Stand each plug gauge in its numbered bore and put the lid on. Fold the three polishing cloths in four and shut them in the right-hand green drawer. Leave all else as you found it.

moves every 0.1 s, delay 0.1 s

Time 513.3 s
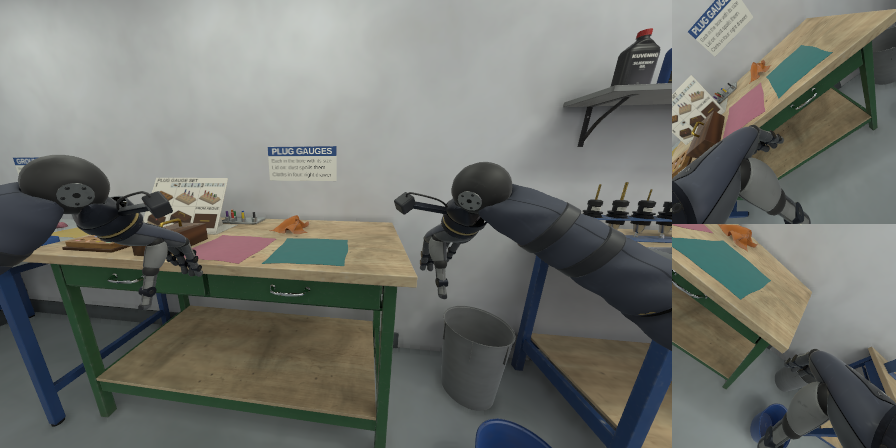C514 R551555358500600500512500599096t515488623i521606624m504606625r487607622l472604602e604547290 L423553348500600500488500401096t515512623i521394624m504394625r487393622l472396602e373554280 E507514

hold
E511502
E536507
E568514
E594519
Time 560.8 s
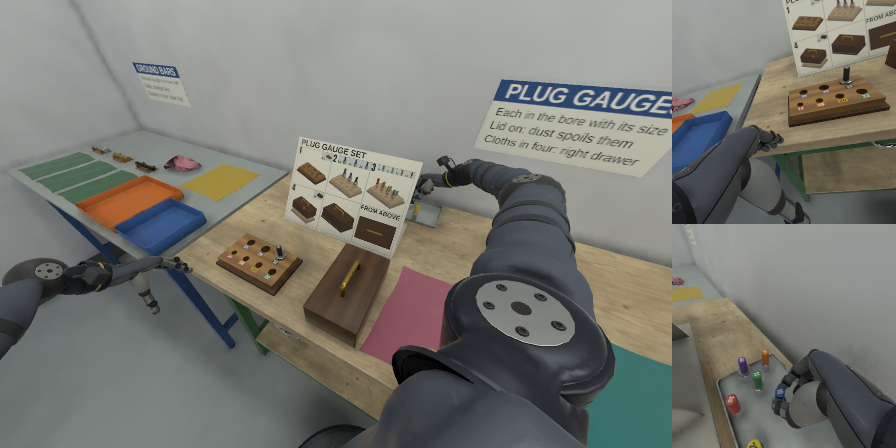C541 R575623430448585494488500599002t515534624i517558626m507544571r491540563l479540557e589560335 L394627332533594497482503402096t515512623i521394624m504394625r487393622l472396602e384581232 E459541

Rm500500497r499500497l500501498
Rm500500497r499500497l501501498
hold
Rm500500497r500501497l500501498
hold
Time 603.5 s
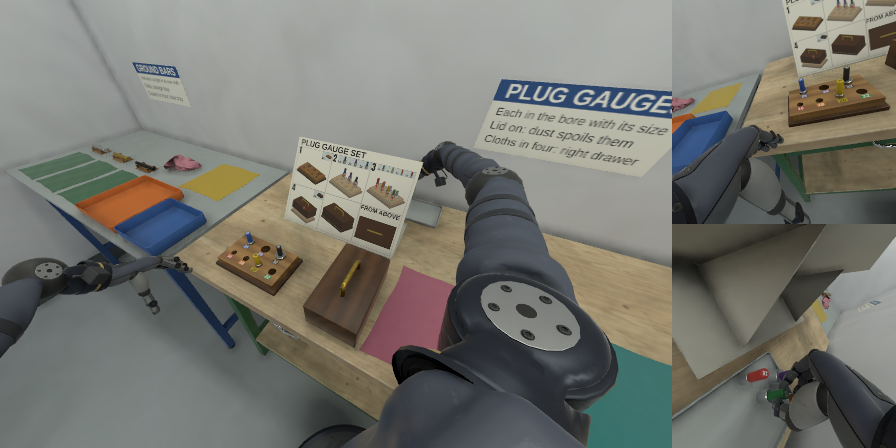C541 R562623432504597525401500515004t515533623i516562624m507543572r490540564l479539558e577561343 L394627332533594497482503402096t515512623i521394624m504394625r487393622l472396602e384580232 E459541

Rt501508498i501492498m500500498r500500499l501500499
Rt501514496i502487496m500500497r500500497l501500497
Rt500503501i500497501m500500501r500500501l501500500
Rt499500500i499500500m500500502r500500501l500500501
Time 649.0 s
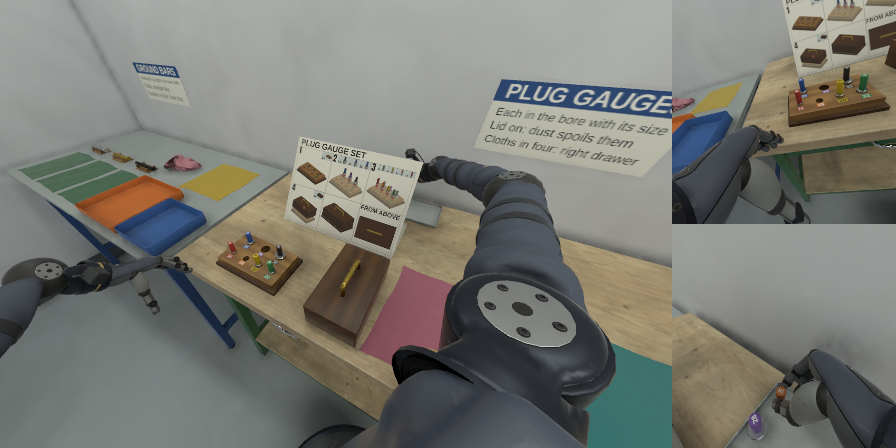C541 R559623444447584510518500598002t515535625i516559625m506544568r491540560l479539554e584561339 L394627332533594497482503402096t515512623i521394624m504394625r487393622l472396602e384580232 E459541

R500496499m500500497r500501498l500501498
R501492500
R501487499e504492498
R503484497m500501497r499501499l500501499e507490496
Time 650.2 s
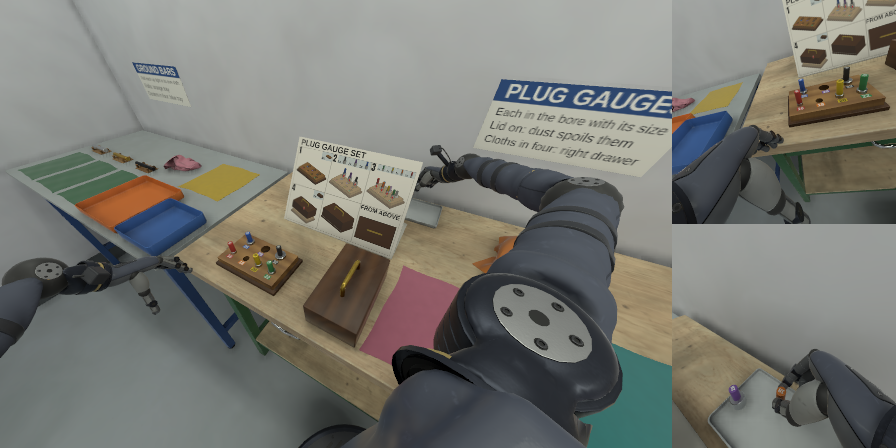C541 R575615431447584512522500598002t515535625i516559625m507545563r490542556l478542551e601556325 L394627332533594497482503402096t515512623i521394624m504394625r487393622l472396602e384580232 E459541

R525496477500502500500
R524496475
R520494472
R515492468
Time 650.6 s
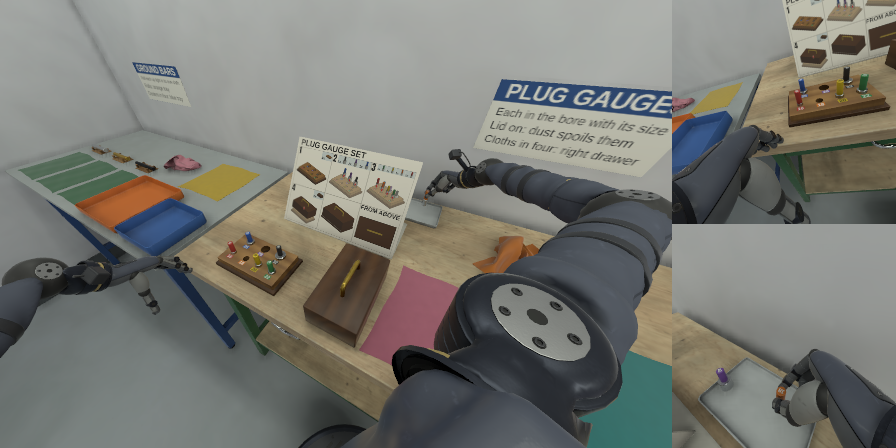C541 R585614421448584514525500597002t515535625i516559625m507545563r490542556l478542551e609555314 L394627332533594497482503402096t515512623i521394624m504394625r487393622l472396602e384580232 E459541

R508489462500498500500e519498464
R503487458500496500500
R500485456500495501500
R498485455499495501500
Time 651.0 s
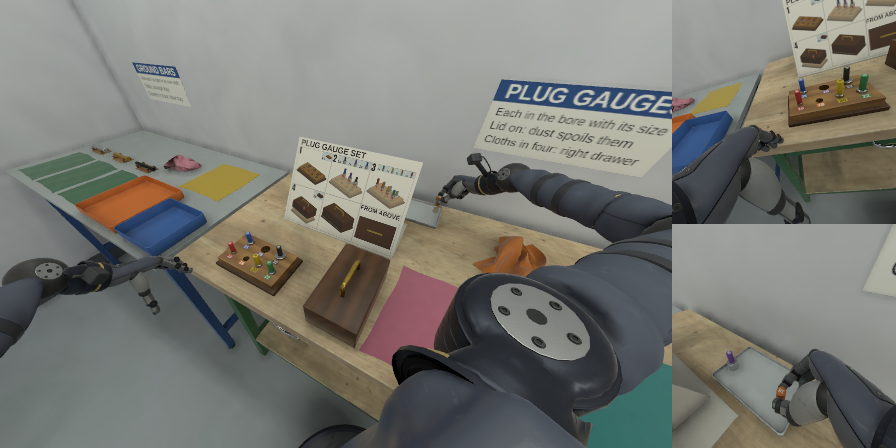C541 R588609404448584512522499598002t515535625i516559625m507545563r490542556l478542551e616554299 L394627332533594497482503402096t515512623i521394624m504394625r487393622l472396602e384580232 E459541

R495485455499495500500
R491485456500495500500
R485484458500496500500
R478484462499497501500
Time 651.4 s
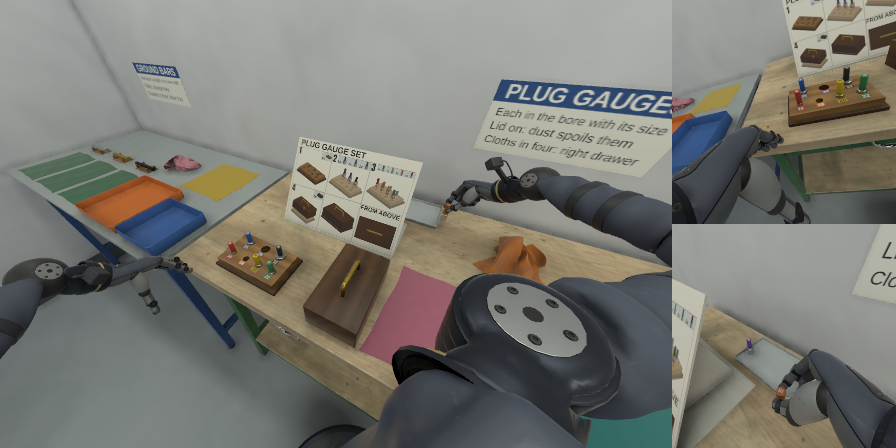C541 R586603385447584509515499599002t515535625i516559625m507545563r490542556l478542551e620550281 L394627332533594497482503402096t515512623i521394624m504394625r487393622l472396602e384580232 E459541

R470484467499498501500
R465484472
R462485475
R461486477e495476492
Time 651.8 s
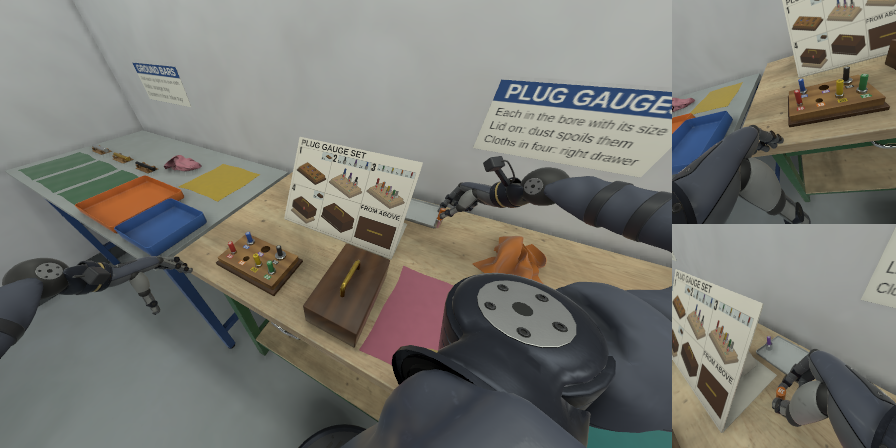C541 R573596372447584507514500599002t515535625i516559625m507545563r490542556l478542551e620542270 L394627332533594497482503402096t515512623i521394624m504394625r487393622l472396602e384580232 E459541

R459486479e494476497
R458487482e494476502
R456489487e495482510
R454492493500499500500e498493520
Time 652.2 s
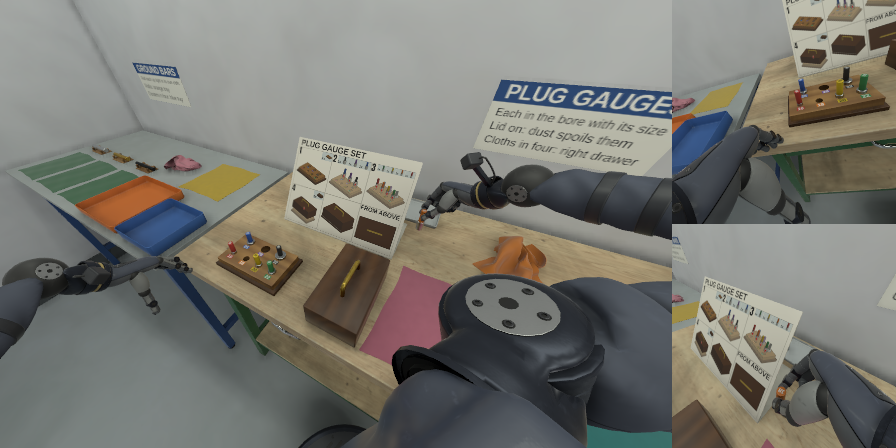C541 R555590363447584507513500599002t515535625i516559625m507545563r490542556l478542551e618531268 L394627332533594497482503402096t515512623i521394624m504394625r487393622l472396602e384581233 E459541

R453495501e500506533
R453497507500498501500
R454499510
R454500512500498501500
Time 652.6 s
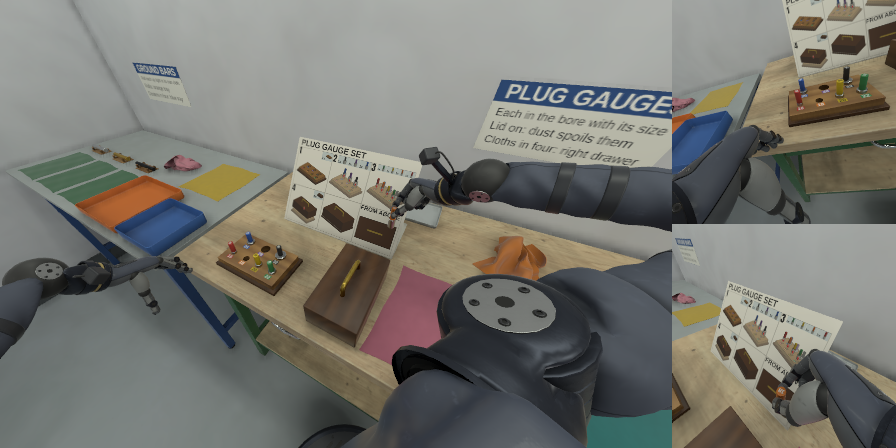C541 R535588364447584506511500599002t515535625i516559625m507545563r490542556l478542551e617531281 L394627332533594497482503402096t515512623i521394624m504394625r487393622l472396602e384580232 E459541

R454500513
R454501512500499500500
R453502509500499500500
R453502506500498500500
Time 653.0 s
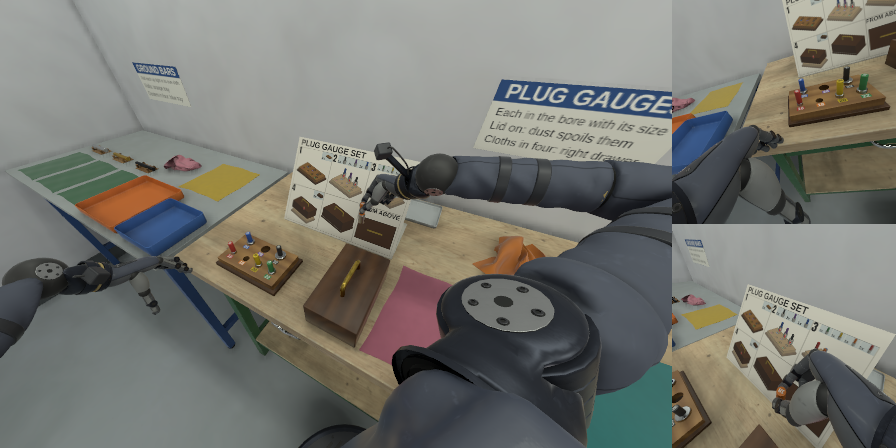C541 R516589369446584505509500600002t515535625i516559625m507545563r490542556l478542551e613540304 L394627332533594497482503402096t515512623i521394624m504394625r487393622l472396602e384580232 E459541

R453503502500497500500
R453504499501496500500
R453504496501495500500
R453505493500495500500
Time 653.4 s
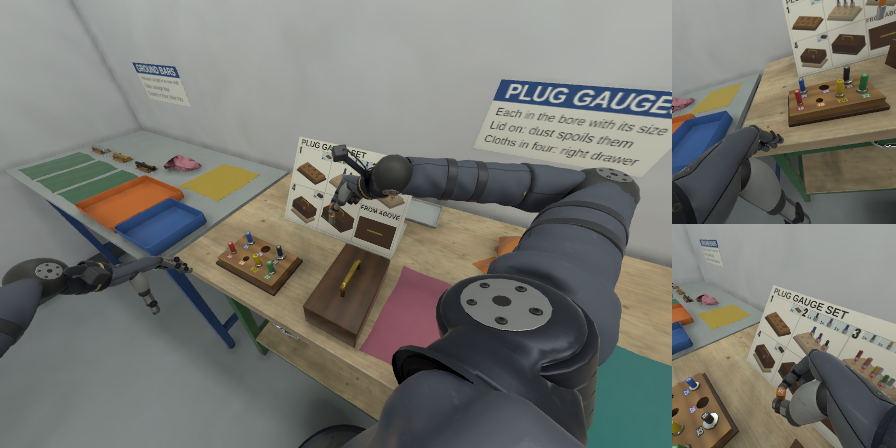C541 R495590370446584502504500600002t515535625i516559625m507545563r490542556l478542551e601551324 L394627332533594497482503402096t515512623i521394624m504394625r487393622l472396602e384580232 E459541

R453505492500495501500
R454506492500495501500
R454506492500496500500e458520526
R454506491500496500500e455517523
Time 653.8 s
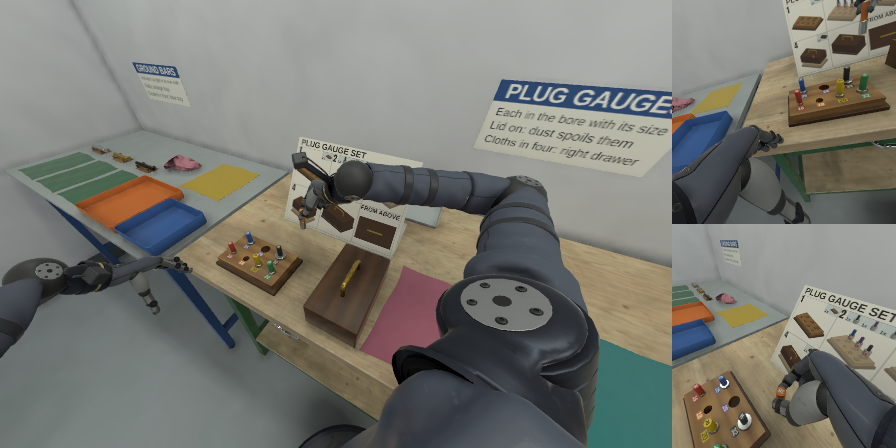C541 R476593367446584498496500600002t515535625i516559625m507545563r490542556l478542551e585563338 L394627332533594497482503402096t515512623i521394624m504394625r487393622l472396602e384580232 E459541

R453505491501495500500e455517519
R453506492501495500500e455515516
R454505492500495500500
R455505492500495500500
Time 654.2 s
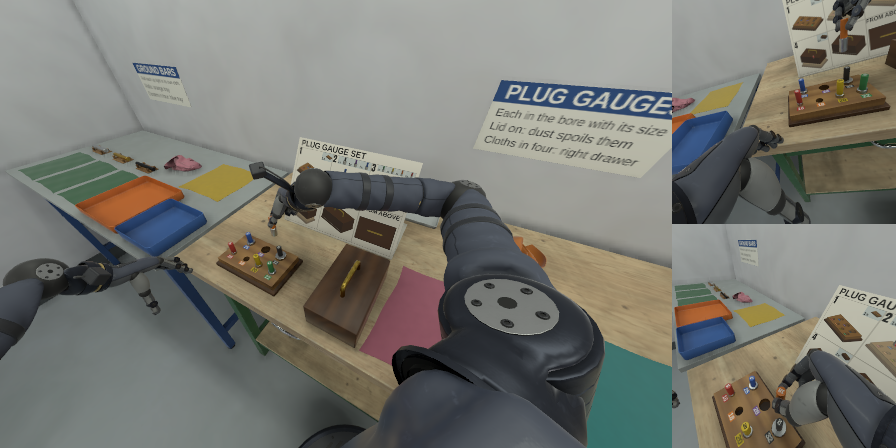C541 R455596363446584494490500599002t515535625i516559625m507545563r490542556l478542551e566570347 L394627332533594497482503402096t515512623i521394624m504394625r487393622l472396602e384580232 E459541

R460507493500496500500
R466509494500497501500
R476512495500498501500
R484516497
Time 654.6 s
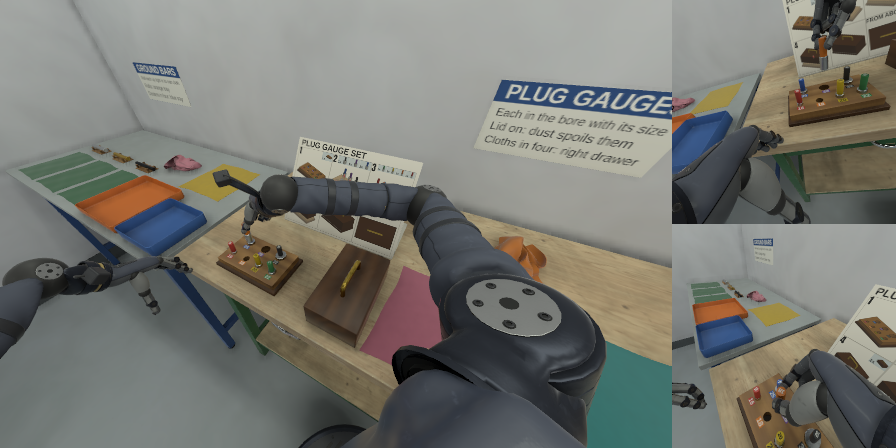C541 R439599360447584491484500599002t515535625i516559625m507545563r490542556l478542551e549575350 L394627332533594497482503402096t515512623i521394624m504394625r487393622l472396602e385580232 E459541

R491519498501499500500
R494521499
R496522499e498507498
R497520500
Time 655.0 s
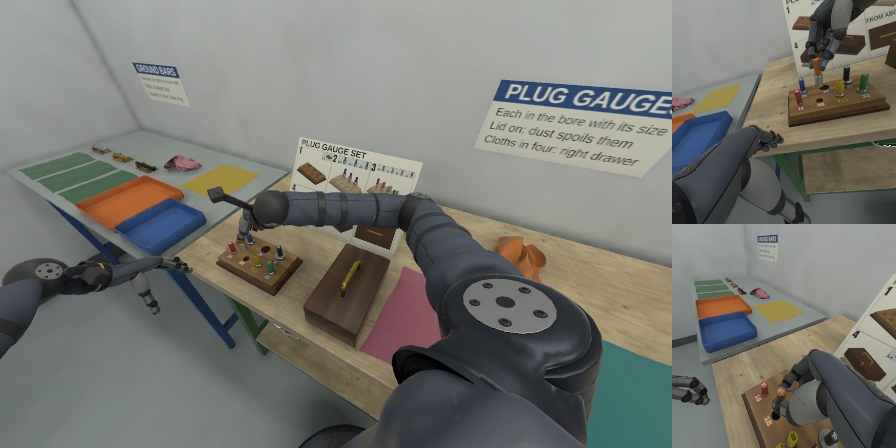C541 R435608360447584491483500598002t515535625i516559625m507545563r490542556l478542551e545579349 L394627332533594497482503402096t515512623i521394624m504394625r487393622l472396602e384580232 E459541

R498511500
hold
R500500500
hold
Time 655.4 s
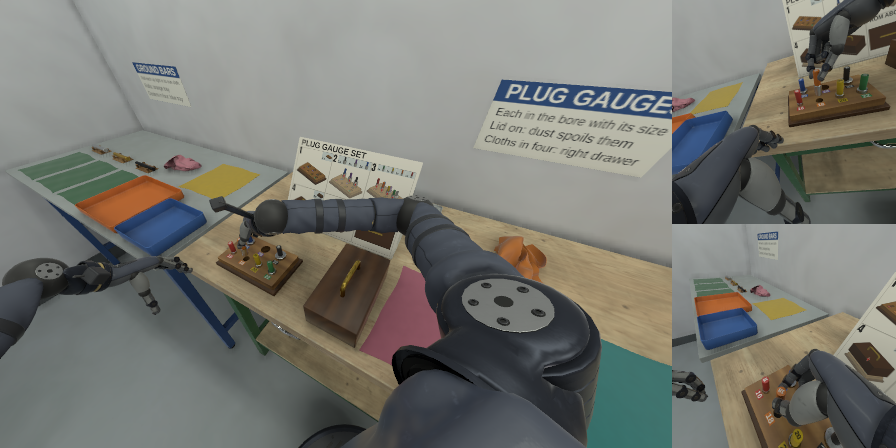C541 R434612360447584491483500598002t515535625i516559625m507545563r490542556l478542551e544581349 L394627332533594497482503402096t515512623i521394624m504394625r487393622l472396602e384580232 E459541

hold
R500503500
R499506499
R499505499
hold
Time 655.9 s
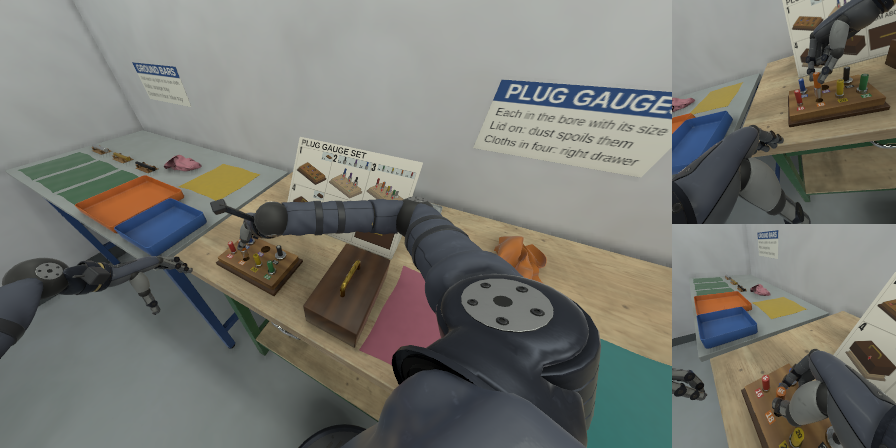C541 R434614360447584491483500598002t515535625i516559625m507545563r490542556l478542551e544581348 L394627332533594497482503402096t515512623i521394624m504394625r487393622l472396602e384580232 E459541

hold
R500501500
R500502499501501500500
R500503498502501500500
R500503497503500501500
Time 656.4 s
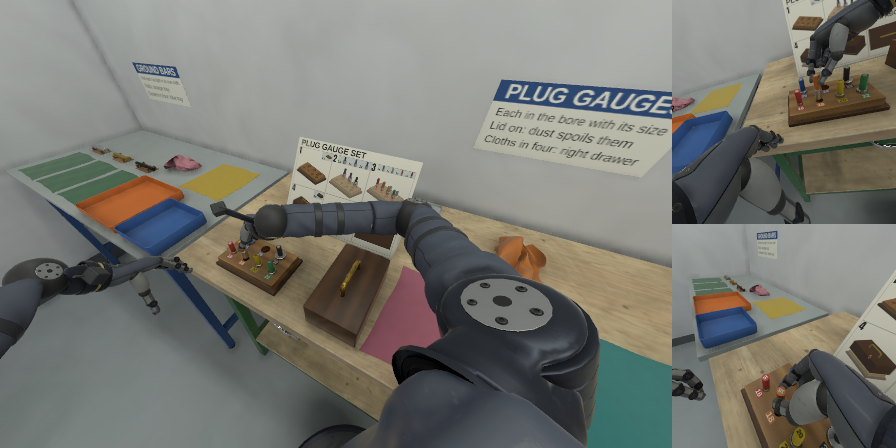C541 R434615360447584492484499599002t515535625i516559625m507545563r490542556l478542551e544582348 L394627332533594497482503402096t515512623i521394624m504394625r487393622l472396602e384580232 E459541

R500503498
R501504499
R500504500
R500504500
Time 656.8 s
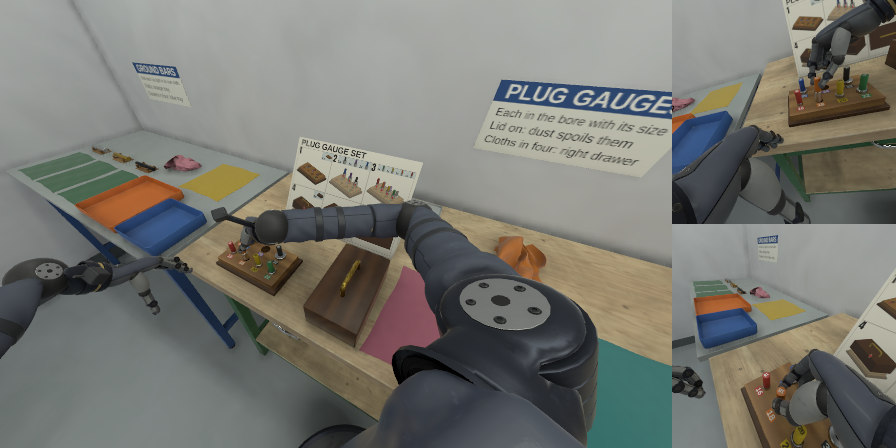C541 R434616359446584494483496599002t515535625i516559625m507545563r490542556l478542551e544583348 L394627332533594497482503402096t515512623i521394624m504394625r487393622l472396602e384580232 E459541

R500503500
R500503500
R500503500
R500503500
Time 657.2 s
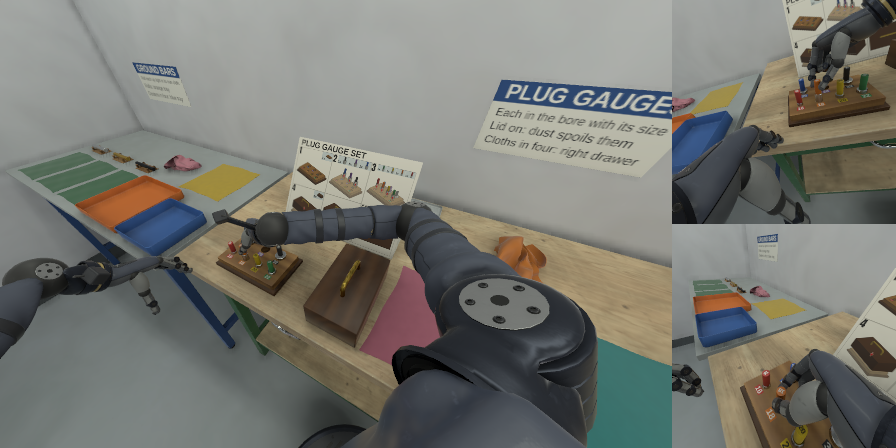C541 R434618359446584494483496599002t515535625i516559625m507545563r490542556l478542551e544584347 L394627332533594497482503402096t515512623i521394624m504394625r487393622l472396602e384580232 E459541

R500502500
hold
hold
R500501500
R500503500
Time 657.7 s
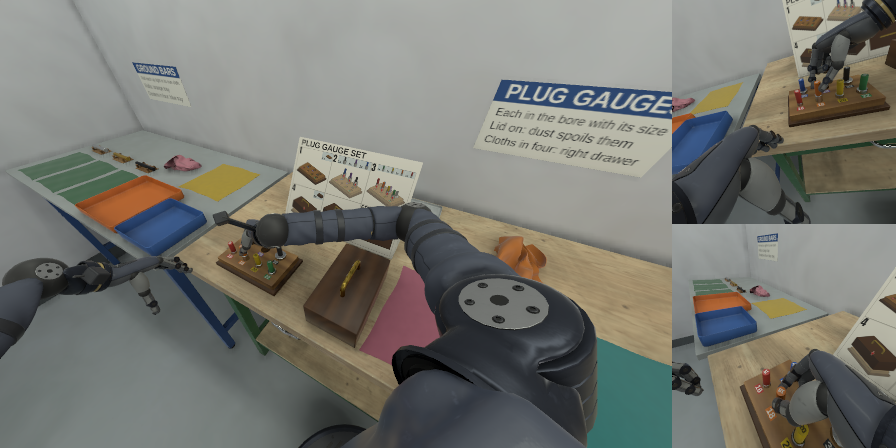C541 R434619359446584494483496599002t515535625i516559625m507545563r490542556l478542551e544585347 L394627332533594497482503402096t515512623i521394624m504394625r487393622l472396602e384580232 E459541

R501504499
R501504499
R500504500
R500504500
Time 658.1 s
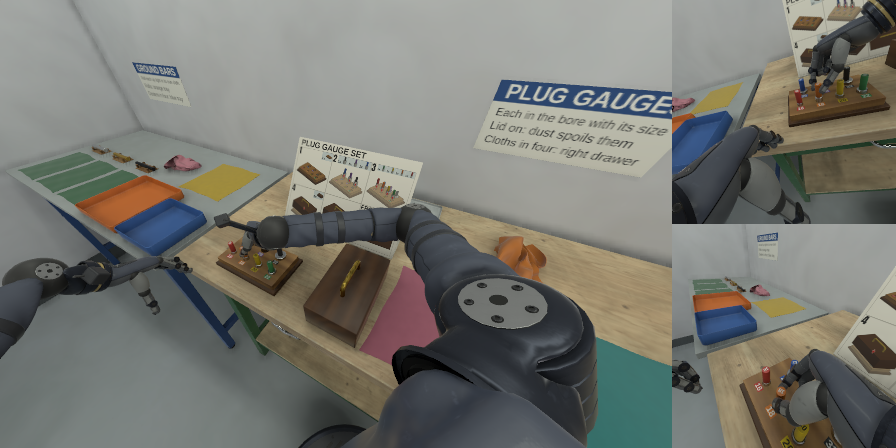C541 R434620359446584494483496599002t515535625i516559625m507545563r490542556l478542551e545585347 L394627332533594497482503402096t515512623i521394624m504394625r487393622l472396602e384580232 E459541

R500504499
R500503499
hold
R501503500
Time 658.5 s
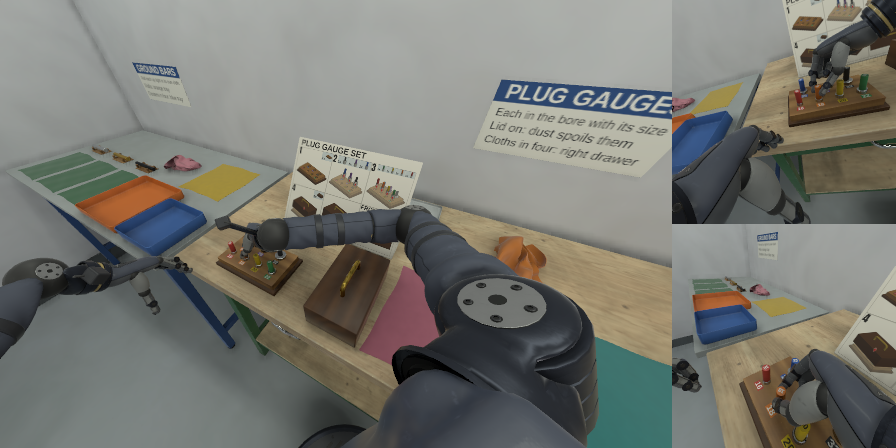C541 R434621359446584494483496599002t516535625i516559625m507545563r490542556l478542551e544586347 L394627332533594497482503402096t515512623i521394624m504394625r487393622l472396602e384580232 E459541

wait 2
Rt500511496i502489496r500501500
Rt500504499i501496499
R500502499t500499500i500501500r500499500
Rt500498500i499502500r500499500
Rt500497500i499503500
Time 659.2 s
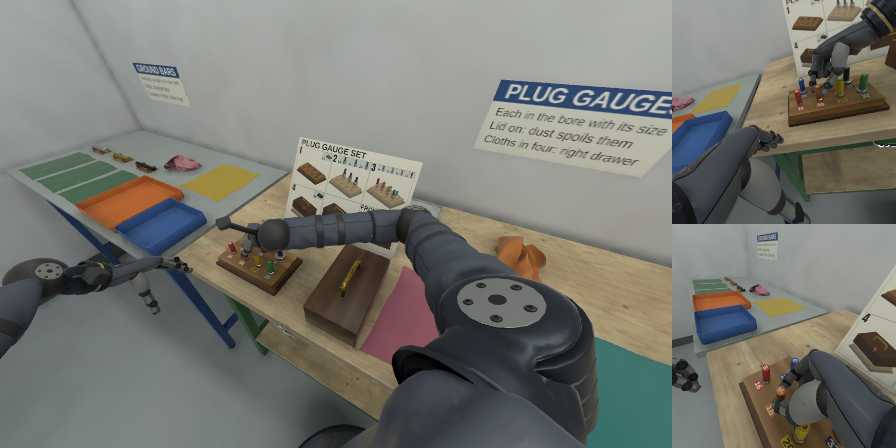C541 R434622359446584494483496599003t516534625i516560626m507545563r490542556l478542551e545586347 L394627332533594497482503402096t515512623i521394624m504394625r487393622l472396602e384580232 E459541

Rt500496500i499503500
hold
Rt500497500i500501500m500500502r500500502l500499501
Rm500499505r500500504l500498504
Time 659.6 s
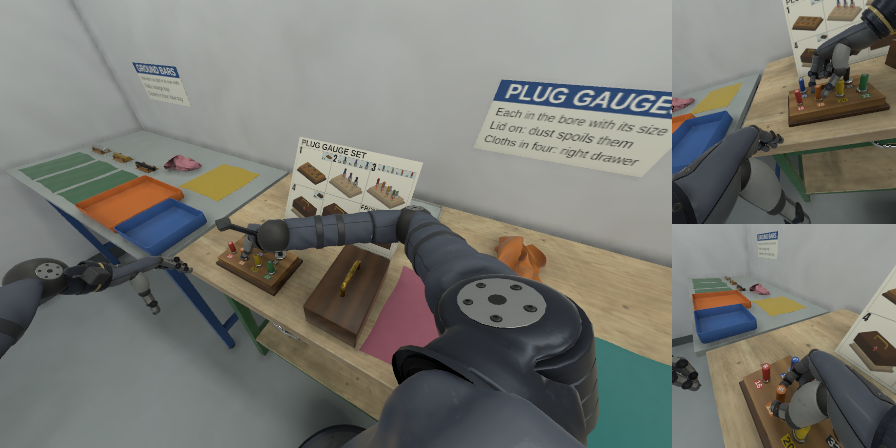C541 R434622359446584494483496599010t516530625i515564626m507545563r490542556l478542551e545586347 L394627332533594497482503402096t515512623i521394624m504394625r487393622l472396602e384580232 E459541

Rt499500500m500497506r500499503l501497504
Rt499497500i500503500m500500505r500499506l501499505
Rm500500503
R500499500m500500502r500500504l500500503
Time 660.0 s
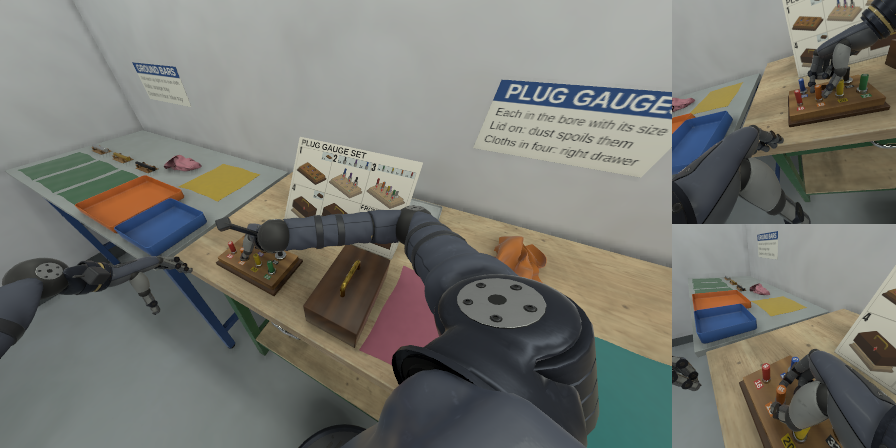C541 R434622359446584494483496599011t515528625i515566626m507543569r490540562l479539556e545586347 L394627332533594497482503402096t515512623i521394624m504394625r487393622l472396602e384580232 E459541

Rm500500502l500499502
Rm500500502r500500502l500500502
Rm500500502l500500502
Rm499500502
Rm499500502
Rm500500502
Rm500500502
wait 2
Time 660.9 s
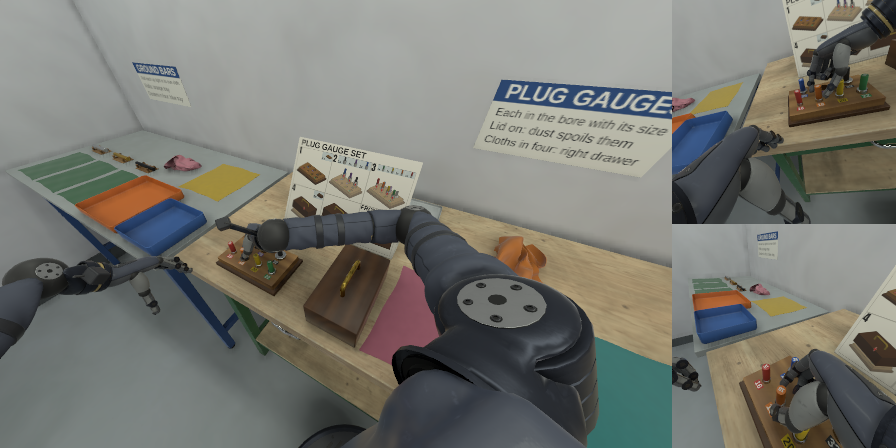C541 R434622359446584494483496599014t515526625i515568626m506543574r490540566l478539560e544586347 L394627332533594497482503402096t515512623i521394624m504394625r487393622l472396602e384580232 E459541

R500496500
R500491500
R501483501e499490504
R502477501e501487505
R509475502e507486504
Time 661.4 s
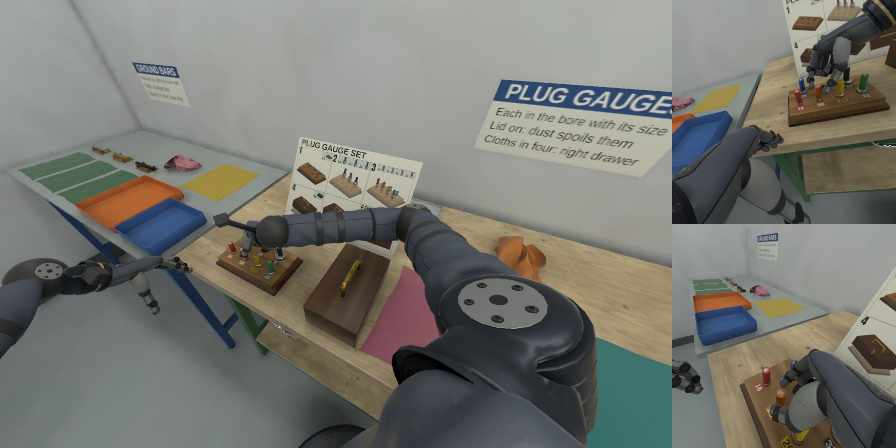C541 R434618359446584494483496599014t515526625i515568626m506543574r490540566l478539560e544584347 L394627332533594497482503402096t515512623i521394624m504394625r487393622l472396602e384580232 E459541

R517477503
R530481506500501499500
R539484507
R545486508499501499500
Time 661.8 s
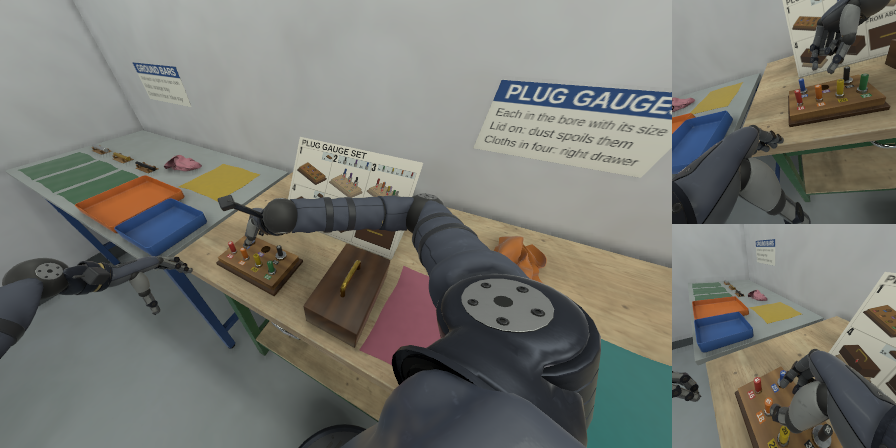C541 R441609361446584495484496599014t515526625i515568626m506543574r490540566l478539560e551579349 L394627332533594497482503402096t515512623i521394624m504394625r487393622l472396602e385580232 E459541

R546486508
R546486508499500500500
R546487508499501500500
R546487508
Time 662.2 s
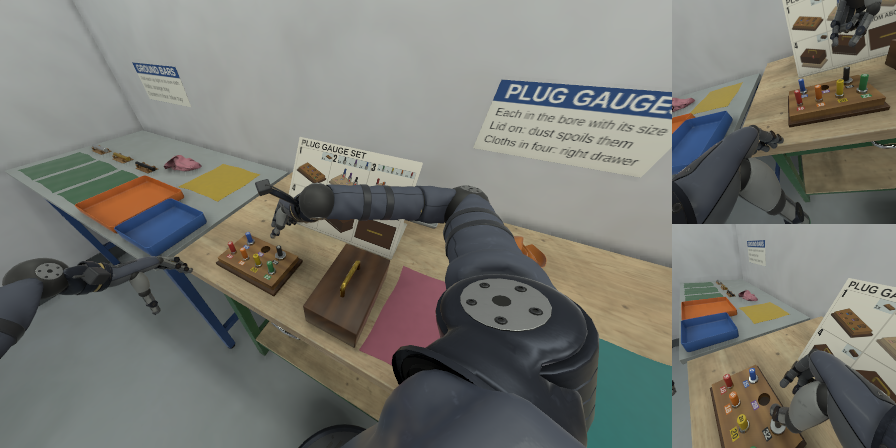C541 R460603364447585494485497599014t515526625i515568626m506543574r490540566l478539560e571571345 L394627332533594497482503402096t515512623i521394624m504394625r487393622l472396602e384581232 E459541

R546486508499501499500
R546486508
R546486508
R546486508499500499500
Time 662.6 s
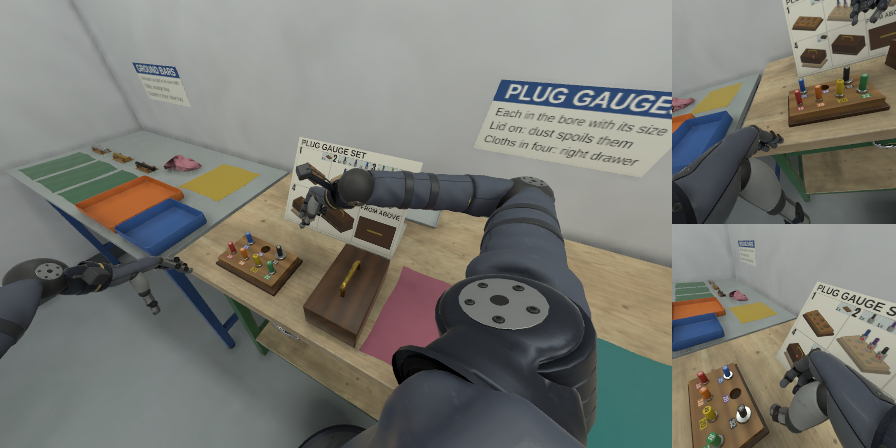C541 R480597367447585494487498599014t515526625i515568626m506543574r490540566l478539560e589561335 L394627332533594497482503402096t515512623i521394624m504394625r487393622l472396602e384581232 E459541

R546487507499501499500
R547488505e530474462
R548490502499502500500e529477458
R548492498499504500500
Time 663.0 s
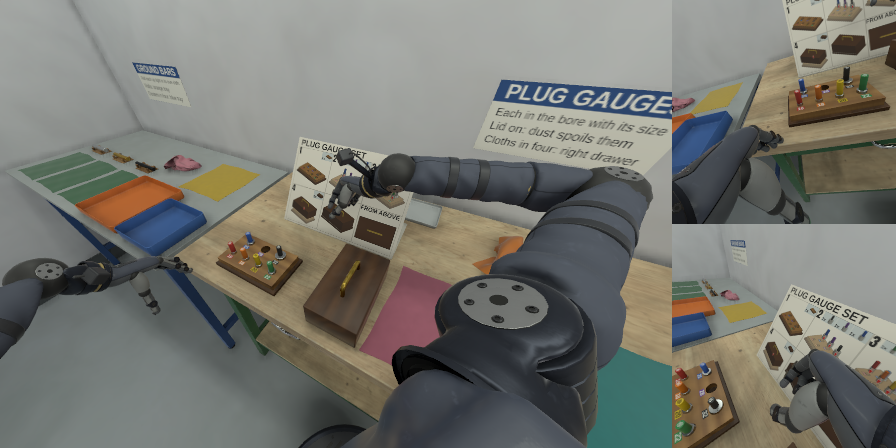C541 R500591370448585494488499599014t515526625i515568626m506543574r490540566l478539560e604549320 L394627332533594497482503402096t515512623i521394624m504394625r487393622l472396602e384580232 E459541

R548494494500506500500
R547496490500507500500
R547498487500508500500
R547499486500508499500
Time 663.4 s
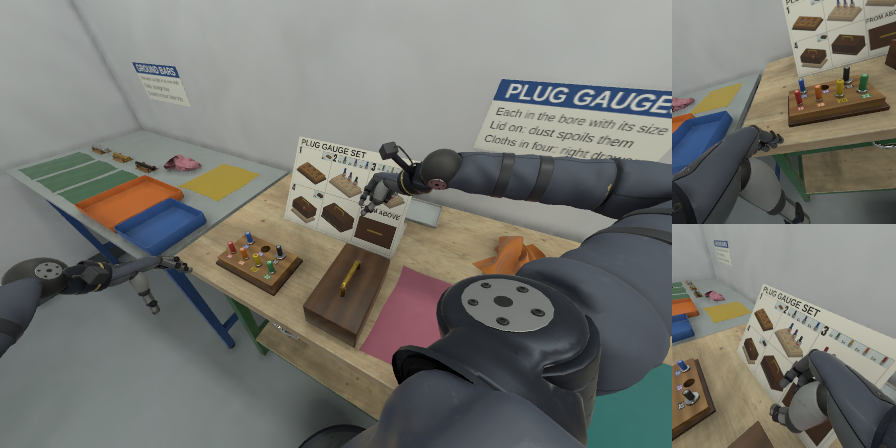C541 R521588368447585498496500600014t515526625i515568626m506543574r490540566l478539560e614538300 L394627332533594497482503402096t515512623i521394624m504394625r487393622l472396602e384580232 E459541

R547500486499507499500e508485449
R547501489499507500500
R548502493500508500500
R548505500500507500500
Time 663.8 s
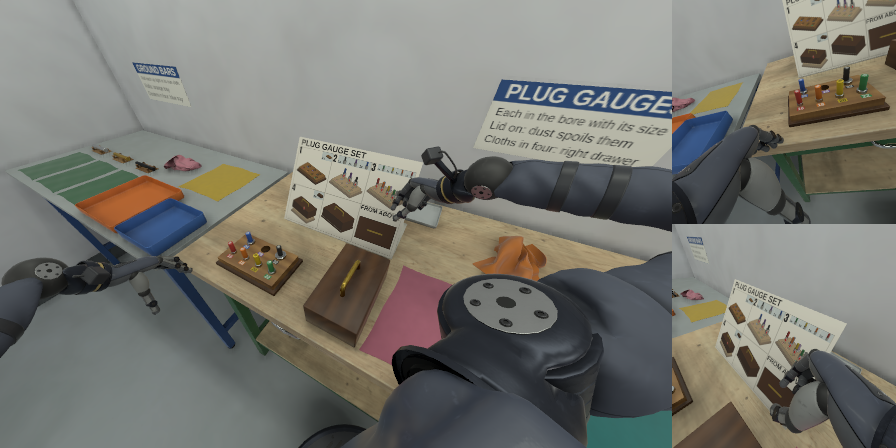C541 R541588363448585504507500600014t515526625i515568626m506543574r490540566l478539560e618532278 L394627332533594497482503402096t515512623i521394624m504394625r487393622l472396602e384580232 E459541

R547509507500504500500
R544512514500502500500e503511491
R543514520500502499500e505519500
R542515522
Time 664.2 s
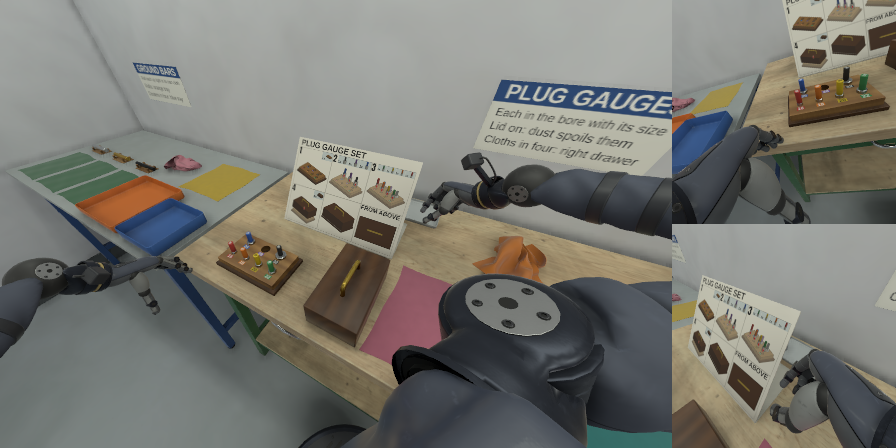C541 R561592365448585508514499599014t515526625i515568626m506543574r490540566l478539560e618532268 L394627332533594497482503402096t515512623i521394624m504394625r487393622l472396602e384580233 E459541

R540515523500502500500
R537515525500502500500
R533515528
R527514530
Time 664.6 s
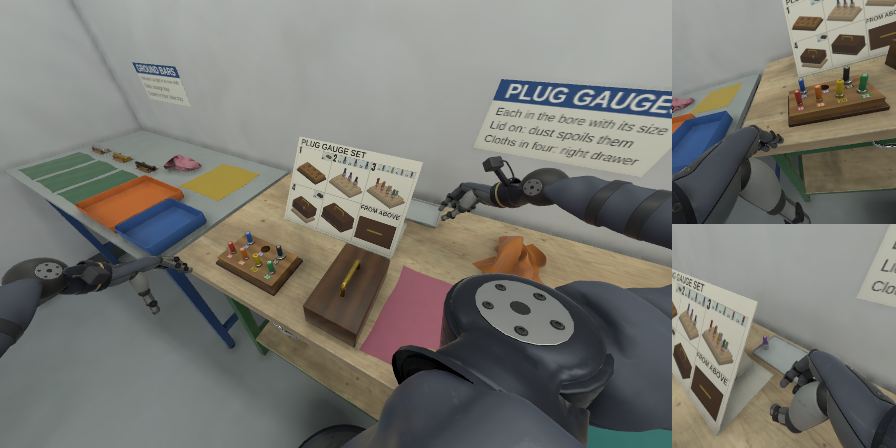C541 R578598375448585509517500599014t515526625i515568626m506543574r490540566l478539560e620542271 L394627332533594497482503402096t515512623i521394624m504394625r487393622l472396602e384580232 E459541

R520514531
R513513532500500499500
R509512533500499499500
R506512534
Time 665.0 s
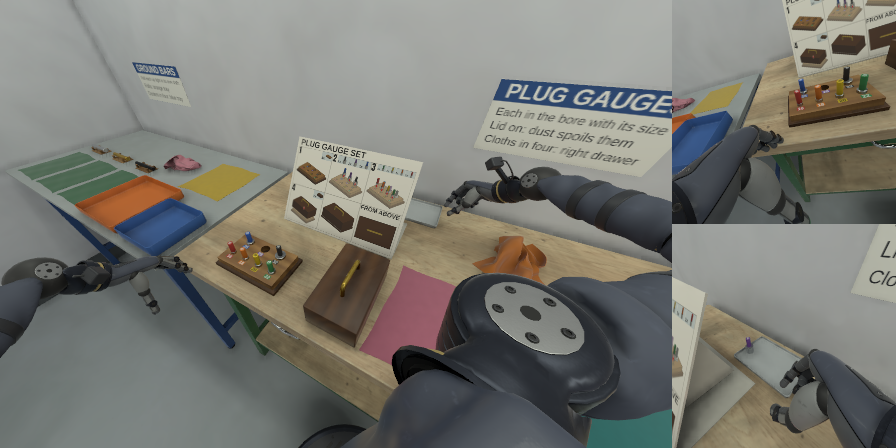C541 R587604388448585509517500599014t515526625i515568626m506543574r490540566l478539560e620550282 L394627332533594497482503402096t515512623i521394624m504394625r487393622l472396602e384580232 E459541

R504512535500499500500
R503512535
R502511536501499499500
R498511535501499499500
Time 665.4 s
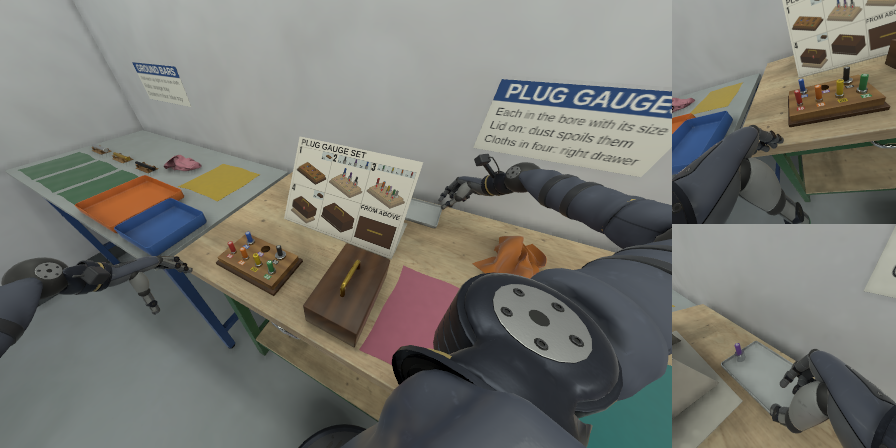C541 R589609403448585507514501599014t515526625i515568626m506543574r490540566l478539560e617555297 L394627332533594497482503402096t515512623i521394624m504394625r487393622l472396602e384580232 E459541

R493511534500498500500
R485509531500497500500
R478507528501496499500
R474506525501495499500
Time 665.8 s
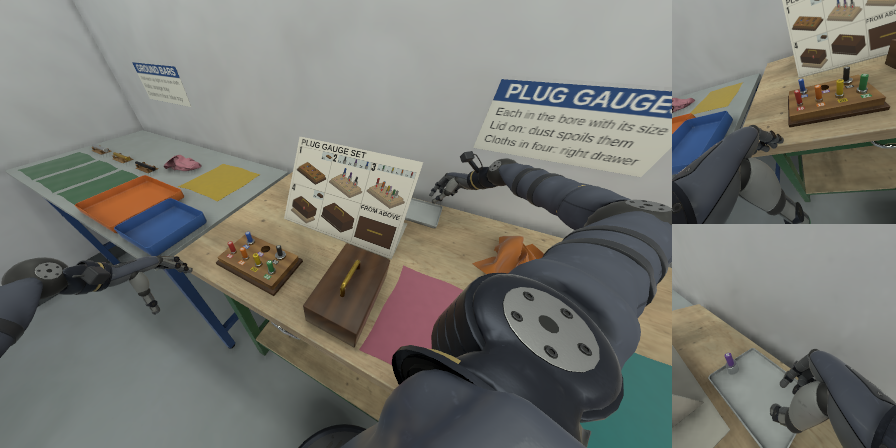C541 R586614418447585505511500599014t515526625i515568626m506543574r490540566l478539560e609558313 L394627332533594497482503402096t515512623i521394624m504394625r487393622l472396602e384580232 E459541

R472505523500495500500
R471504520500495500500
R472503517500496499500
R474502513500496499500
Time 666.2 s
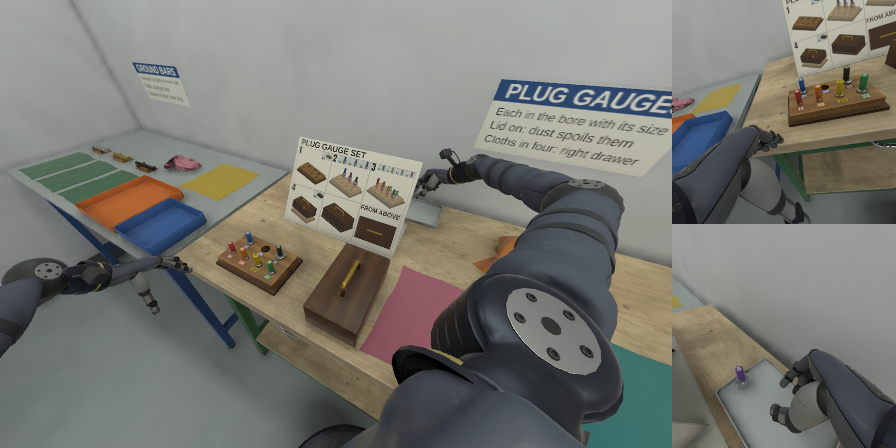C541 R575616428447585501503500600014t515526625i515568626m506543574r490540566l478539560e600557326 L394627332533594497482503402096t515512623i521394624m504394625r487393622l472396602e384580232 E459541

R476502510500497500500
R476501509501497500500
R476500508501497500500
R476500507500497500500
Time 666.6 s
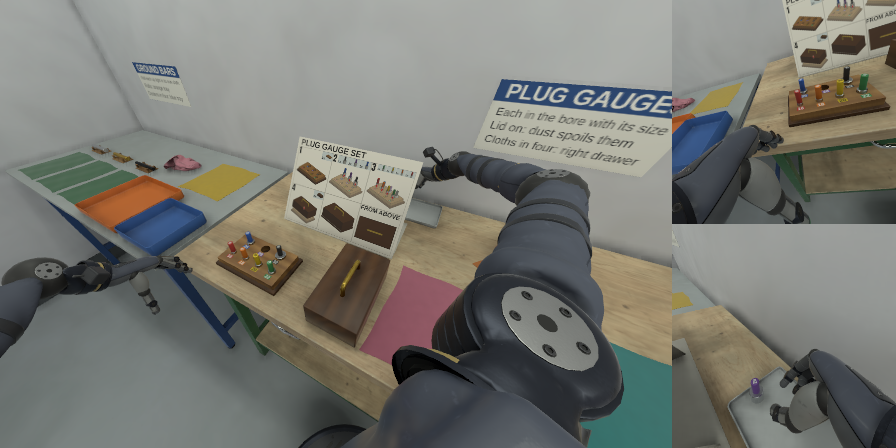C541 R564617433448585499498500600014t515526625i515568626m506543574r490540566l478539560e593556333 L394627332533594497482503402096t515512623i521394624m504394625r487393622l472396602e384580232 E459541

R478501507500497500500
R483500505
R488500503500499500500
hold
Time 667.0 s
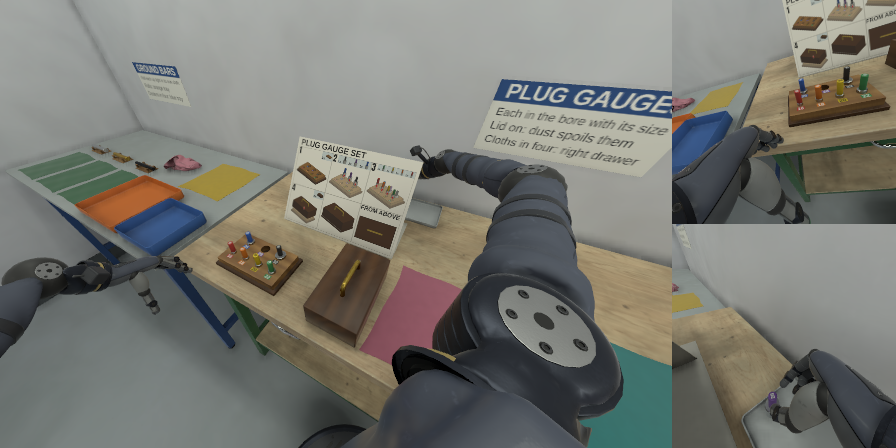C541 R555617436448585497494500600014t515526625i515568626m506543574r490540566l478539560e588556336 L394627332533594497482503402096t515512623i521394624m504394625r487393622l472396602e384580232 E459541

R498500500
hold
hold
R500503499
R499506499
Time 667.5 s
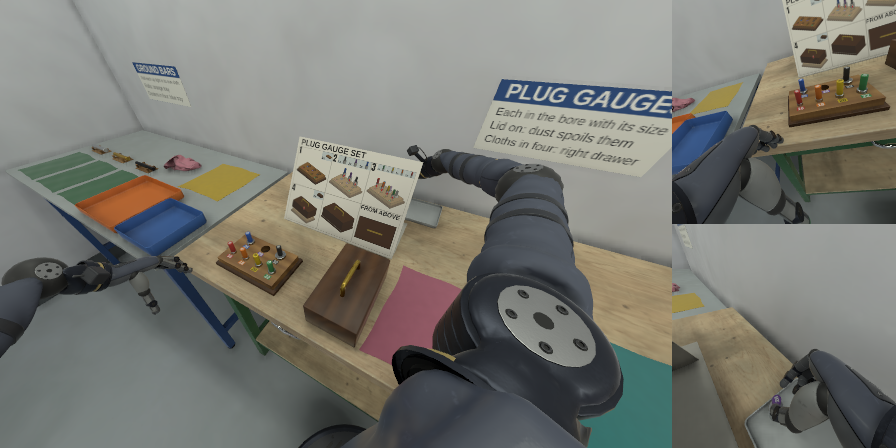C541 R553617436448585497493500600014t515526625i515568626m506543574r490540566l478539560e587556337 L394627332533594497482503402096t515512623i521394624m504394625r487393622l472396602e384580232 E459541

R498509499
R498510499
R499510499
R499507499500500501500
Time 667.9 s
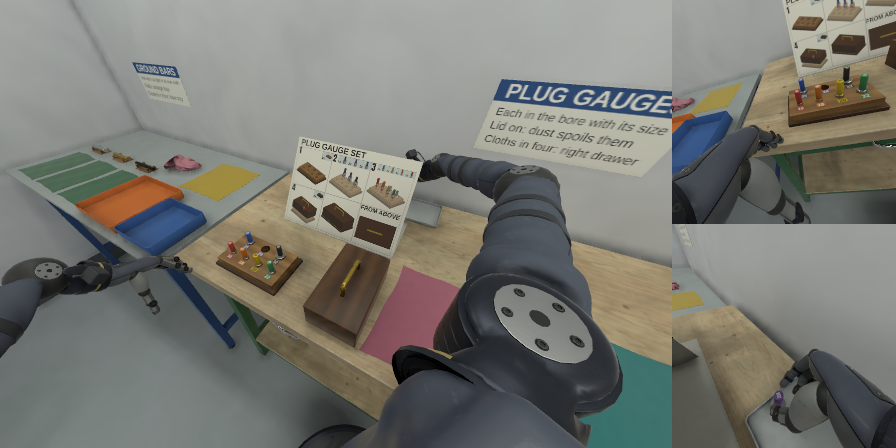C541 R553621436448585497493500600014t515526625i515568626m506543574r490540566l478539560e587557338 L394627332533594497482503402096t515512623i521394624m504394625r487393622l472396602e384580232 E459541

R499504499
hold
hold
hold
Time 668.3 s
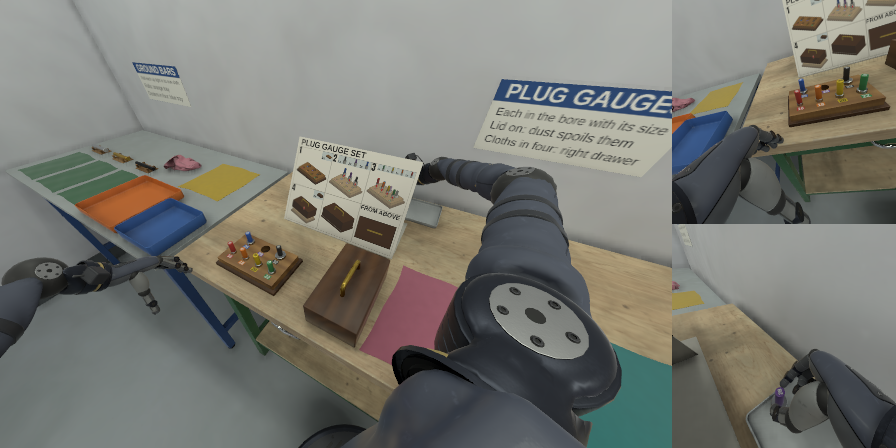C541 R552623435447585497493500600014t515526625i515568626m506543574r490540566l478539560e586558338 L394627332533594497482503402096t515512623i521394624m504394625r487393622l472396602e384580232 E459541

Rt500506500i500493500
hold
Rt500506500i500493500
Rt500506500i501493500
Rt500506500i501493500
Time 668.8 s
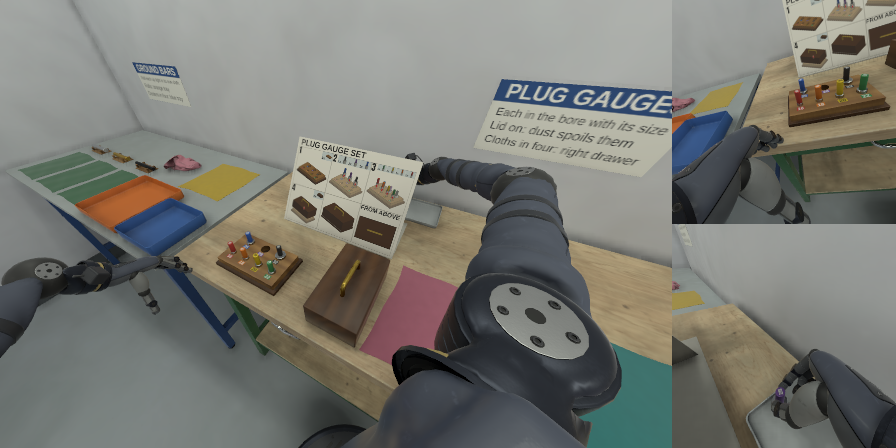C541 R552623435447585497493500600005t515532625i515561626m506543574r490540566l478539560e586558338 L394627332533594497482503402096t515512623i521394624m504394625r487393622l472396602e384580232 E459541

Rt500502499i500497499
Rt501507497i501492497m500500499l501500499
Rt501513495i502487495m500500497r500500497l501500497
Rt502516494i503485494
